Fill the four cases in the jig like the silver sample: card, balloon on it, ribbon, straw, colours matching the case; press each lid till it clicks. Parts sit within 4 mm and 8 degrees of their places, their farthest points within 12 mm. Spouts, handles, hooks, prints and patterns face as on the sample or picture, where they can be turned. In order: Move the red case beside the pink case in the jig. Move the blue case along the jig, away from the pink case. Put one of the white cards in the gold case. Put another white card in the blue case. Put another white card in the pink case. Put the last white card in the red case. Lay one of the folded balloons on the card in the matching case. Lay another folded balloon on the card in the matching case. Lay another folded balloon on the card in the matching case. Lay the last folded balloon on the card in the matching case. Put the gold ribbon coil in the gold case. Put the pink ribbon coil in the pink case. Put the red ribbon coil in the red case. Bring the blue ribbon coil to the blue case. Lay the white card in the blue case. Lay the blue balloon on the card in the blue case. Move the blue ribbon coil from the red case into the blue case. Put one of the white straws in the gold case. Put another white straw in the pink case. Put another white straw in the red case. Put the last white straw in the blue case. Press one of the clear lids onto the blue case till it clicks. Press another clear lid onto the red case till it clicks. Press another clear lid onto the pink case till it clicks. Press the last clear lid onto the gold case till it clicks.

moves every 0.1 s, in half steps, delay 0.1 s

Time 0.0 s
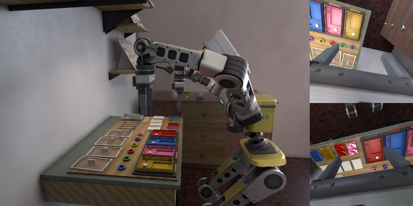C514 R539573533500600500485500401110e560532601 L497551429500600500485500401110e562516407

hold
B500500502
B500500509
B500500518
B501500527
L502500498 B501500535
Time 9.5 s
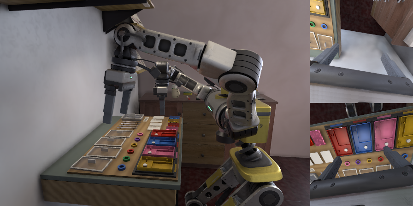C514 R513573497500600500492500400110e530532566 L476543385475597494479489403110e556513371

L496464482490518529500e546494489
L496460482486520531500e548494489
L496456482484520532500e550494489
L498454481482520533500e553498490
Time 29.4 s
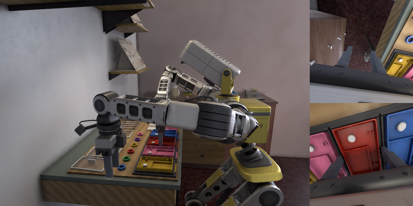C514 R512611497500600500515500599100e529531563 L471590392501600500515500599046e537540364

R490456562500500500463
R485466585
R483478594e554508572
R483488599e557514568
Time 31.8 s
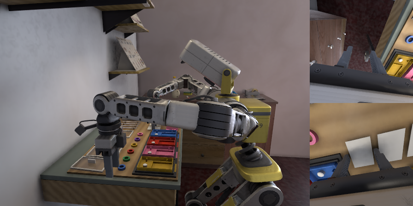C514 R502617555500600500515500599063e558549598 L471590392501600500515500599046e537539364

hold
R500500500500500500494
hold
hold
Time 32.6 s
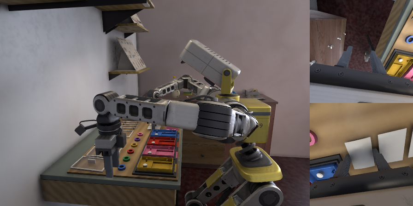C514 R502616555500600500515500599057e558549598 L471590392501600500515500599046e537540364

R502450457498500501500
R506452424
R508462401498500501500e453460462
R509472392e446462455
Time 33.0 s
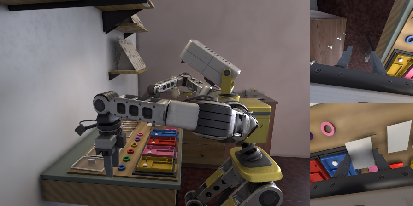C514 R502606541500600499515501599057e552543593 L471590392501600500515500599046e537540364

R510480389496500500500e444462447
R507486388
R507490388496502500500
R509492387496502500500
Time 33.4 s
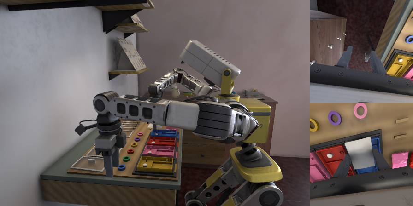C514 R504603517500600497515503599057e540535581 L471590392501600500515500599046e537540364

R509494387
R509496387496500502500
R509498387496500500500
R507498388496500500500e460486411
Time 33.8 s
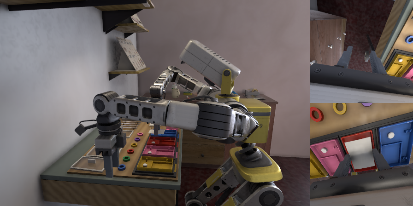C514 R506602493499600495516505599057e528532563 L471590392501600500515500599046e537540364

R507500388496500502500e465488404
R506500387496500502500e472492403
R509504387496500500500
R509506387496500500500
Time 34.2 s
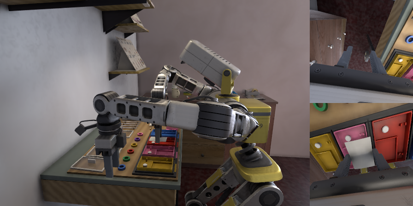C514 R508602469499600493516507598057e522530542 L471590392501600500515500599046e537540364

R507508388496500502500
R508510390496500502500
R507514397
R506518409496500502500
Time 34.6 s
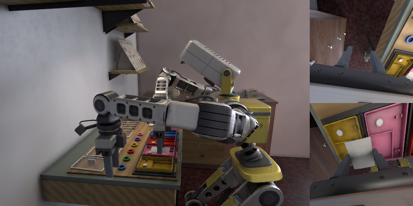C514 R509605446499600491516509598057e520534521 L471590392501600500515500599046e537540364

R503526441
R501528473
R499518494
R499506498
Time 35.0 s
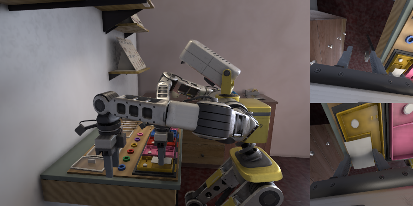C514 R510609438498600490516510598057e520537513 L471590392501600500515500599046e537540364

hold
hold
R501508502499498498500
R501514502498496496500
R500516500
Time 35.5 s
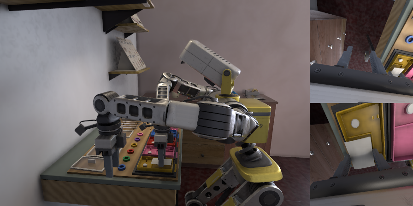C514 R510611438500599489515511598057e520539513 L471590392501600500515500599046e537540364

R500512500500500500504
R500508500500500500500
hold
hold
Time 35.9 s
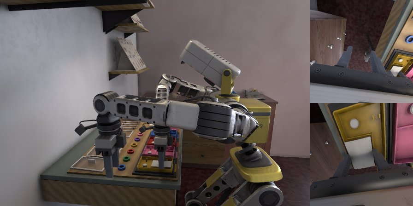C514 R510613438500599489514511598057e519540513 L471590392501600500515500599046e537540364

hold
hold
R500498500
R502482504
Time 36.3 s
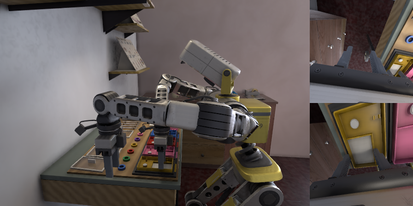C514 R510613438500599489514511598061e519540513 L471590392501600500515500599046e537540364

R500468513
R500466547
R499472582502500499505
R500480602
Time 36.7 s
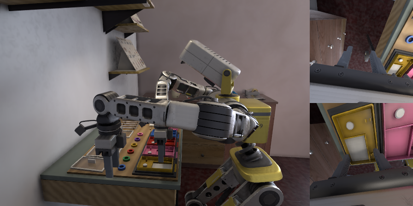C514 R510606447500599490514510598066e519535523 L471590392501600500515500599046e537540364

R499488606502500499500
R500492608
R500492608504500500500
R499494609
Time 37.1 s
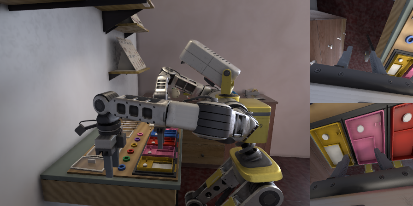C514 R510604470500600491514509599066e522532544 L471590392501600500515500599046e537540364

R499496609e532494596
R501496610502500499500
R500496608504500498500
R500498608
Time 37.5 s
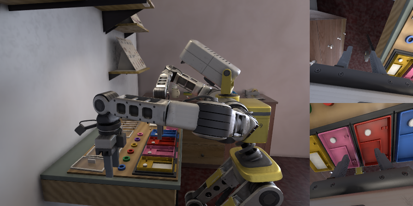C514 R510603493500600492514508599066e529532565 L471590392501600500515500599046e537540364

R499498609
R499498609503500501500
R500498608504500500500
R500498608e570520569
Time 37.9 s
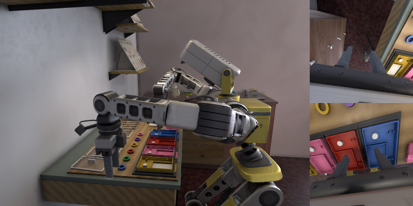C514 R510602516500600493514507599066e542537584 L471590392501600500515500599046e537540364

R499500609
R499500606504500500500
R500500608
R499500609
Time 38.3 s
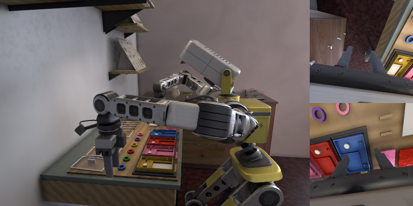C514 R510602540500600495514505599066e558543596 L471590392501600500515500599046e537540364

R499502609502500499500
R499502609
R499502609504500500500
R498502607e550526516
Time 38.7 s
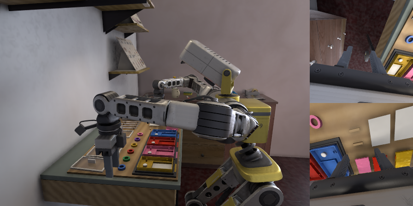C514 R510603563500600496514504599066e571552603 L471590392501600500515500599046e537540364

R498504607e543520511
R500504608
R500506608504500500500
R499506609
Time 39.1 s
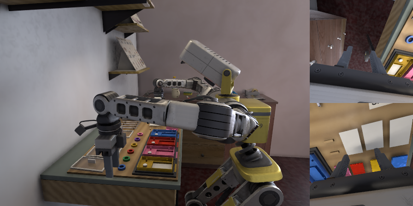C514 R510604586500600497514503599066e579557605 L471590392501600500515500599046e537540364

R499508606
R498512598502500499500
R499516587504500500500
R498522556
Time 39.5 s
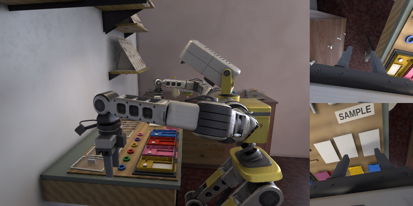C514 R510606607501600499514501599066e581559605 L471590392501600500515500599046e537540364

R499524527
R499516507
hold
hold
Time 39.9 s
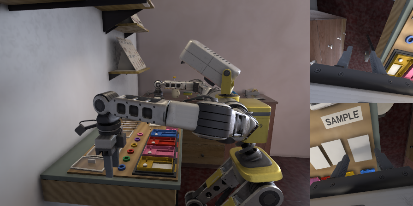C514 R510610610500600500514500599066e581560605 L471590392501600500515500599046e537540364

hold
R500500500
R500508500
R501520497
R501530497
R499532498
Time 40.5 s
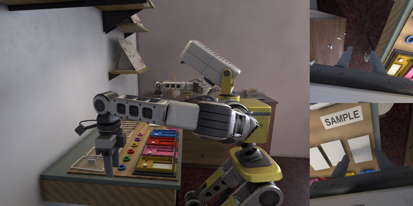C514 R510612610500600500514500599066e582560605 L471590392501600500515500599046e537540364

R500526500
R500518500
R500510500
hold
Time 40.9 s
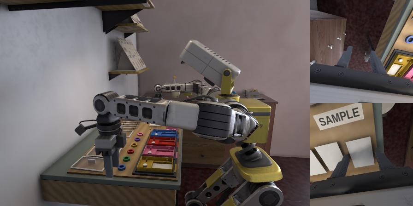C514 R510617610500600500514500599066e582561605 L471590392501600500515500599046e537540364

hold
R500500500500500500490
hold
hold
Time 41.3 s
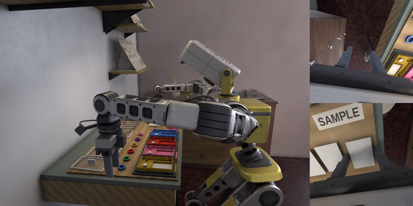C514 R510618610500600500514500599057e582561605 L471590392501600500515500599046e537540364

hold
R500498500
R499480498
R500460491
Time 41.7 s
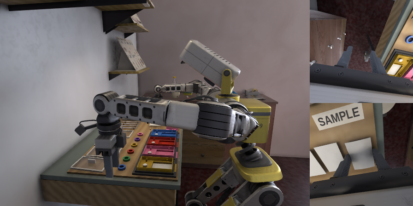C514 R510617610500600500514500599056e582561605 L471590392501600500515500599046e537540364

R504448463
R511448430497500499500
R514458407496500500500
R515470396
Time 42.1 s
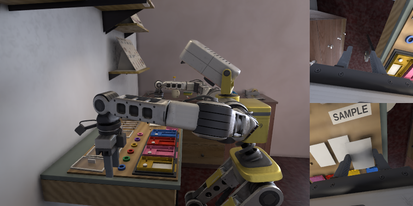C514 R511607600500600499514501599056e583560605 L471590392501600500515500599046e537540364

R515480391496502500500
R516486389
R516492389496500500500e482476495
R514494389496500500500e473472495
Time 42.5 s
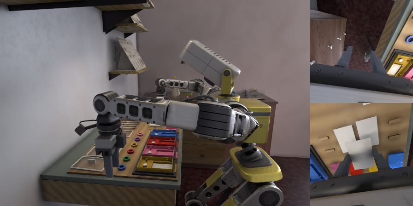C514 R514603577500600497515503599056e580558605 L471590392501600500515500599046e537540364

R514494389494500501500
R516500389
R516502389496500500500
R515504387496500500500
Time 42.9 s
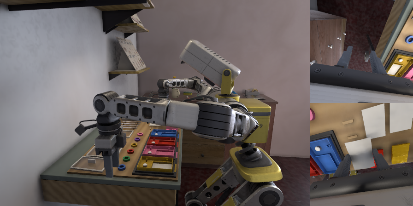C514 R518602553499600495515506599056e571551603 L471590392501600500515500599046e537540364

R513508388494500501500e435456471
R514512389e430454464
R514516398494500501500e430462460
R511520411
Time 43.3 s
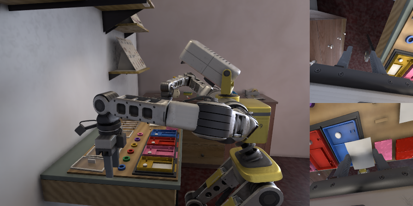C514 R521604530499600492515508599056e557543595 L471590392501600500515500599046e537540364

R508526441
R502530472
R500520491
hold
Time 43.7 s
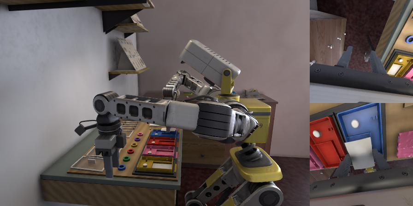C514 R522609520499600490515510598056e549541591 L471590392501600500515500599046e537540364

hold
hold
R498506501497500499500
R498514501498498496500
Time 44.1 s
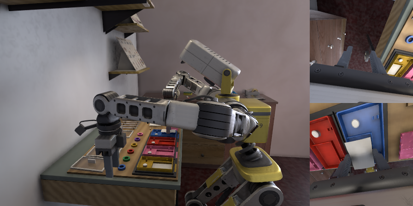C514 R522610520499599489515511598056e549542591 L471590392501600500515500599046e537540364

R500516500
R500512500500500500504
R500506500
hold
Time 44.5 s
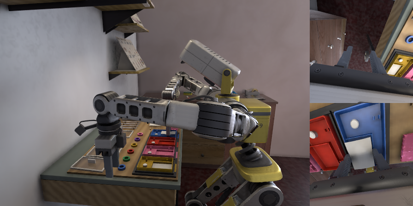C514 R522612520500599489515511598060e549543591 L471590392501600500515500599046e537540364

hold
R500498500
R499482503
R496464511
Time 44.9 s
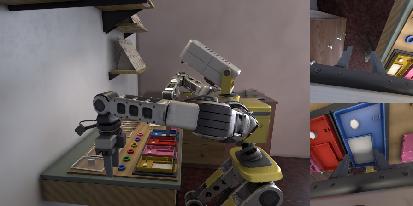C514 R522611520500599489515511598060e549543591 L471590392501600500515500599046e537540364

R487458542502500499500
R473462575504500500503
R468474595506500499500
R466484602506500499500e553520528
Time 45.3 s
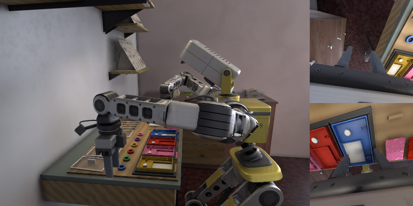C514 R517603533500600491515508599063e558545597 L471590392501600500515500599046e537540364

R466494605506500499500e549520523
R464498606506500499500e540520519
R464504606507500501500
R466508605507500501500
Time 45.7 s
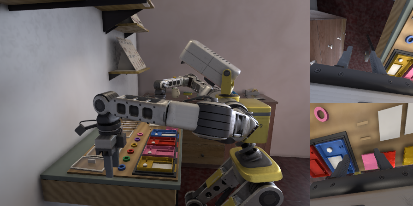C514 R510602555500600495515505599063e568549601 L471590392501600500515500599046e537540364

R468516597507500501500
R471524584506500499500
R481530553504500500500
R491530524
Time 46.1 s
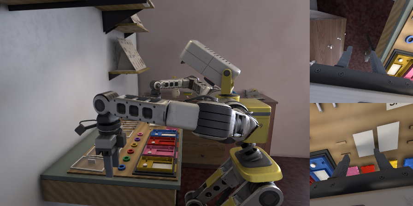C514 R504607573501600498515501599063e570553603 L471590392501600500515500599046e537540364

R496520506
hold
hold
hold
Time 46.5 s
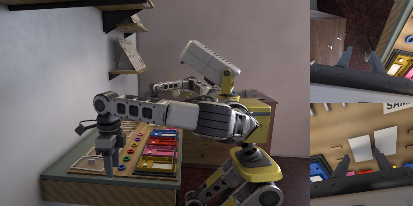C514 R504610573500600499515501599063e570554603 L471590392501600500515500599046e537540364

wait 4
R501512497502500499500
R501526497
R501532497
R502530499
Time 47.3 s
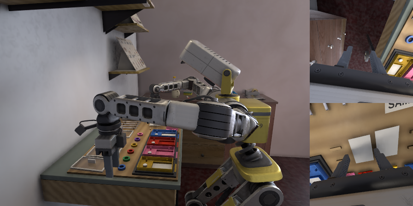C514 R504613573501600500515500599063e569554603 L471590392501600500515500599046e537540364

R500524500501500502500
R500516500
R500508500
hold
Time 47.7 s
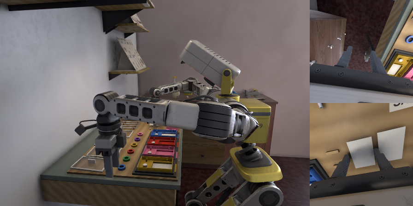C514 R504617573500600500515500599063e569555603 L471590392501600500515500599046e537540364

hold
R500498500500500500493
hold
R500496500
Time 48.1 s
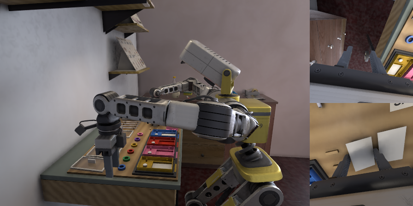C514 R504617573500600500515500599056e569555603 L471590392501600500515500599046e537540364

R500482500
R501464493e498482496
R503454465e490476494
R505450436497500499500
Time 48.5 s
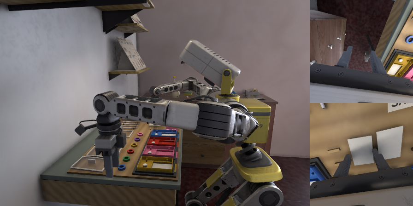C514 R504612572500600500515500599056e569552602 L471590392501600500515500599046e537540364

R507460412
R508472401497500499500
R510480396496500502500
R510484396e451466472
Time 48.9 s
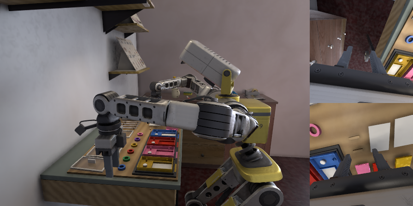C514 R506605553500600499515501599056e561547598 L471590392501600500515500599046e537540364

R510488396496500500500e445462464
R509492394
R509494394496500500500
R510496396
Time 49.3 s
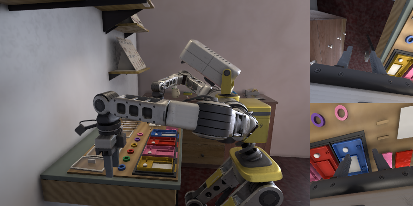C514 R508602530500600497515503599056e548539589 L471590392501600500515500599046e537540364

R510498396496500500500
R509498394496502500500e443470432
R508500395
R509500396496500502500
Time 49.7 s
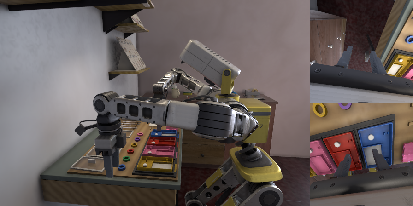C514 R510602508499600495516505599056e535533574 L471590392501600500515500599046e537540364

R510504396
R510506396496500500500
R509508394496500500500
R509510398496500502500
